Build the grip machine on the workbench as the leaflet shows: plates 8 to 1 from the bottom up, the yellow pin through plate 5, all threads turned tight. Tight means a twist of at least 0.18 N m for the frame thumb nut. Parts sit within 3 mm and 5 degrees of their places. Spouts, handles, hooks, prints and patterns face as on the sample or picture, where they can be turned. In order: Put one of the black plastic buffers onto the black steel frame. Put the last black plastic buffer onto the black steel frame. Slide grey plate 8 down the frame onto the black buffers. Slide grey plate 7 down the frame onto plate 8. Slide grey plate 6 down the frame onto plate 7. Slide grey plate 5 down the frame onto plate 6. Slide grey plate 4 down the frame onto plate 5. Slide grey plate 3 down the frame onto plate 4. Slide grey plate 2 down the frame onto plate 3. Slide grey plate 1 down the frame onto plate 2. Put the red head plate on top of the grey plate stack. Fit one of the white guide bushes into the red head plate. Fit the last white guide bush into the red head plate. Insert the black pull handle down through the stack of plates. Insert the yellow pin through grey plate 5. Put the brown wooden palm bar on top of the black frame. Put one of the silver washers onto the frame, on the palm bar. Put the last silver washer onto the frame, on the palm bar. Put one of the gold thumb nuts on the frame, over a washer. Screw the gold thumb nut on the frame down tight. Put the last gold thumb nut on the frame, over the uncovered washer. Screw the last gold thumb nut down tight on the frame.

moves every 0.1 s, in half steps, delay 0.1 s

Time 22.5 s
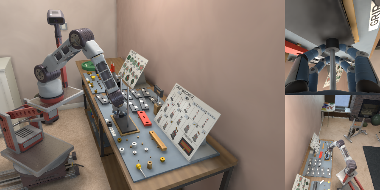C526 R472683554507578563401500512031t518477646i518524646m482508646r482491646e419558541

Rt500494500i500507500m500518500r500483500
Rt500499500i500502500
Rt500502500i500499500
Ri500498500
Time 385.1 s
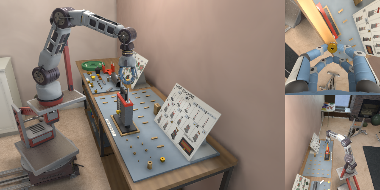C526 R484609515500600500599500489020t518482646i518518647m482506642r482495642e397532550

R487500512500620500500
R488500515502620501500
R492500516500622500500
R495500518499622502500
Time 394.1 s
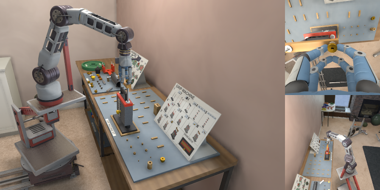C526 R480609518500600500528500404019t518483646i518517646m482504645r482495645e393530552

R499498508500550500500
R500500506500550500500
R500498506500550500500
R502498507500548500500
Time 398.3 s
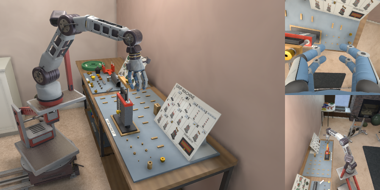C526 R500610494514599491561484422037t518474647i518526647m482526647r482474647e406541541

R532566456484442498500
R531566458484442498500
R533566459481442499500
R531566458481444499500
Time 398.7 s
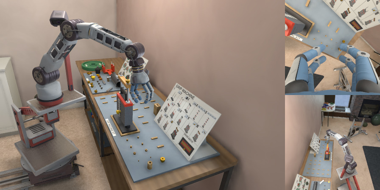C526 R507623485520597487587477456037t518474647i518526647m482526647r482474647e412547536

R532566456480444501500
R532566456478444500500
R532566456476444501500
R532564456476446501500
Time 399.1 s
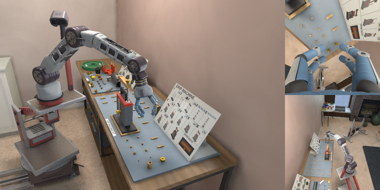C526 R513636477525595483596474492037t518474647i518526647m482526647r482474647e417555531

R532566456476446501500
R531566458476444501500
R531566458476444501500
R532564456476446501500
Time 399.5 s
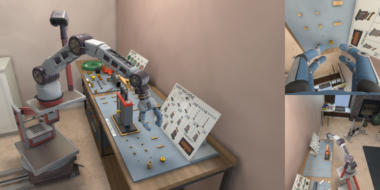C526 R520651467532592478589479540037t518474647i518526647m482526647r482474647e423564526

R532566456475446503500
R532566456475446503500
R531568458476448501500
R527566463478452500500
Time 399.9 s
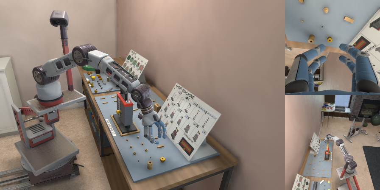C526 R527665458539589476567491574037t518474647i518526647m482526647r482474647e428577519

R518560475485466501500
R508548486494484500500
R501528496498494499500
hold
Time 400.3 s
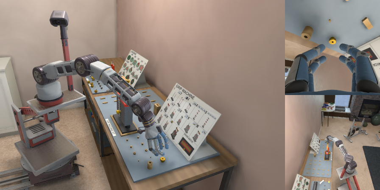C526 R532677452544587477546500589037t518474647i518526647m482526647r482474647e430589515

hold
hold
R508516497
R517530494
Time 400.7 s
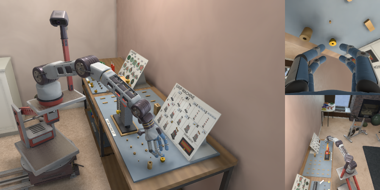C526 R532678452545587478546500589037t518474647i518526647m482526647r482474647e431589514

R521538491
R521532491
R516530491
R512522496
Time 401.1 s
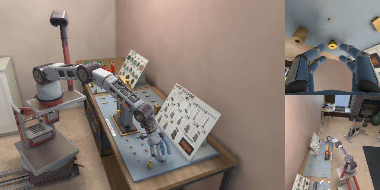C526 R535685450544587478546500589037t518474647i518526647m482526647r482474647e433599513

R505510498
hold
hold
Rt500502500i500498500m500498500r500502500
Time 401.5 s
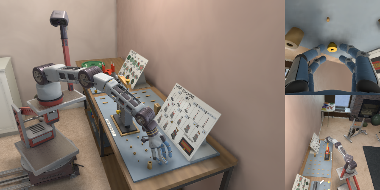C526 R537688450544587478546500589037t518474647i518526647m482526647r482474647e434604513

Rt500505500i500494500m500495500r500505500
Rt500505500
Rt500505500i500494500m500495500r500505500
Rt500505500i500494500m500495500r500505500
Rt500505500i500494500m500495500r500505500
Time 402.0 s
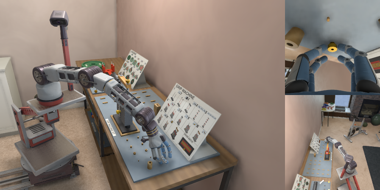C526 R537688450545587477546500589027t518479647i518521647m482522647r482478647e434604513

Rt500501500i500499500m500495500r500505500
Rm500495500r500505500
Rt500500499m500495500r500505500
Rm500495500r500505500
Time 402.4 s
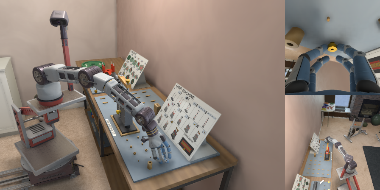C526 R537688449545587477546500589024t518480647i518520648m482517647r482483647e434604513

Rm500495500r500505500
Rm500495500r500505500
Rm500494500r500505500
Rm500494500r500505500
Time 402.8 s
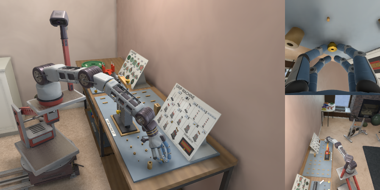C526 R537688450545587478546500589024t518480647i518520647m482511647r482489647e434604513

Rr500505500
Rt500505499i500491497m500494497r500506497
Rt500510497i500484494m500487493r500513493
Rt500514495i500478491m500481489r500518489
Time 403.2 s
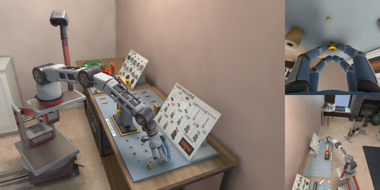C526 R537688450545587478546500589023t518480646i518519647m482506647r482493647e434604513

Rm500482490
Rt500515494m500482490r500518491
hold
hold
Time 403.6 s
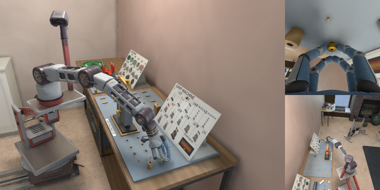C526 R537688450545587478546500589020t518481646i518517646m482505646r482494645e434604513

hold
R500480500
R499458502
R492434514500498500500
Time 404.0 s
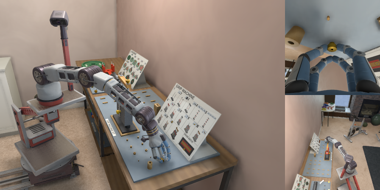C526 R537685449545587477546500589020t518481646i518517646m482505646r482494646e434603513

R482424530499496502500
R473410543499494502500
R468410550500494500500
R467408552500494500500
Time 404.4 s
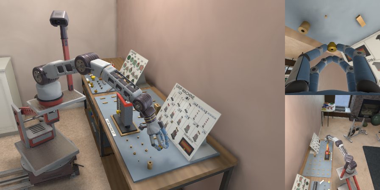C526 R533669456545587478543500590020t518481646i518517646m482505646r482494646e430586516

R469408552501494503500
R469410552501492503500
R467410552500492500500
R467410552500494500500
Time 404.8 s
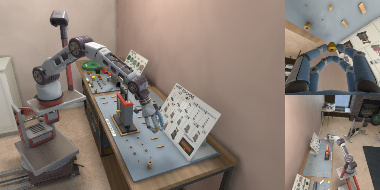C526 R526650467546587481538500592020t518481646i518517646m482505646r482494646e423565524

R467410554501494503500
R467410554501492503500
R467408552502492501500
R470410551500494500500
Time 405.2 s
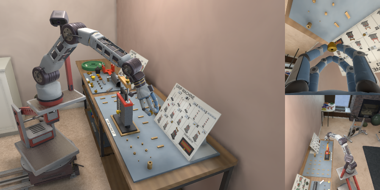C526 R519631479546587483534501594020t518481646i518517646m482505646r482494646e413550532

R469410552500494500500
R469410554500492500500
R467410554501492503500
R464416555501494503500
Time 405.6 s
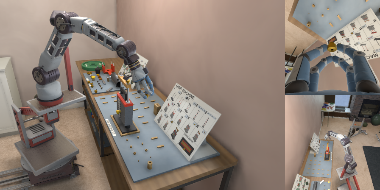C526 R513614488547587485530501595020t518481646i518517646m482505646r482494646e402538541

R461424562500494500500
R454440575500492500500
R449458583500492500500
R445476588502492501500
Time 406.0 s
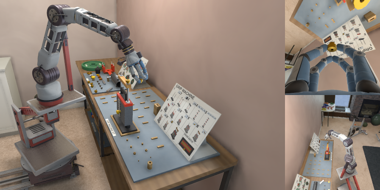C526 R503598504548587487524501597020t518481646i518517646m482505646r482494646e390529549

R444484590502492501500
R443492592500492500500
R443496594500494500500
R441500593499494502500
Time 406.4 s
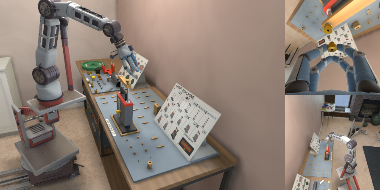C526 R492595523549587490519501598020t518481646i518517646m482505646r482494646e376522559

R443500592502492501500
R444500590502492501500
R449500583502494501500
R461508564500496500500
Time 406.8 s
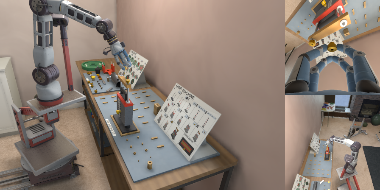C526 R480595542549587492514501599020t518481646i518517646m482505646r482494646e361519566

R474514539500496500500
R488512519
hold
R500500500
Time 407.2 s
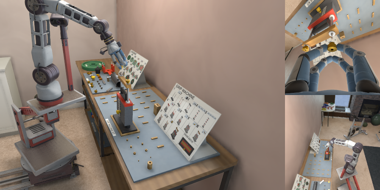C526 R475597550550586493512501599020t518481646i518517646m482505646r482494646e354518568

hold
R500500500
R500508500
R500516500
R500522500
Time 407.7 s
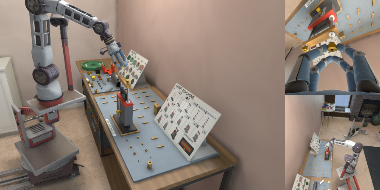C526 R475598550550587493512501599020t518481646i518517646m482505646r482494646e354518568

R498524499
R498524499
R499522497i500481493
R500518500
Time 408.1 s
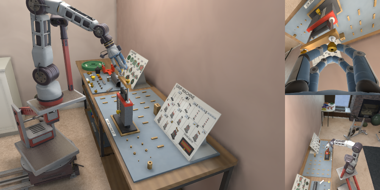C526 R475603550550587493512501599020t518481646i518517646m482505646r482494646e356518568

R500512500
hold
hold
R500500500
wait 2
R500504500
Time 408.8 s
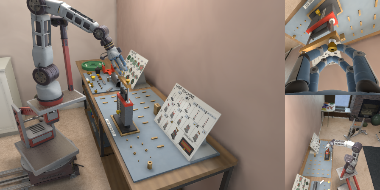C526 R475605550550587493512501599020t518482646i518518647m482505646r482494646e357518568

R500508500
R500508500
hold
hold
